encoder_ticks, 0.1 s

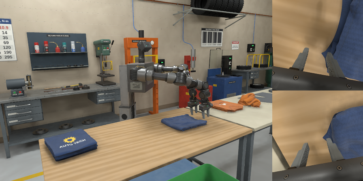R joints 85 -1 -115 46 -60 13 4, 664 -75 51, 9 11 -99, -67 -73 -14, 46. L joints 92 -9 -125 71 -61 7 -50, 560 25 47, 9 10 -99, -67 -73 -14, 46. Torso joints 767. Base. Camera 601 -1809 621, -32 93 -19, 95 32 -3
3017,2040,740,2568,1367,2198,2096,46,3095,1951,621,2855,1349,2127,1476,46,767,0,0,2048

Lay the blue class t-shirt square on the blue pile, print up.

3057,2077,772,2648,1334,2179,2121,46,3137,1956,650,2898,1320,2140,1499,46,767,0,0,2048
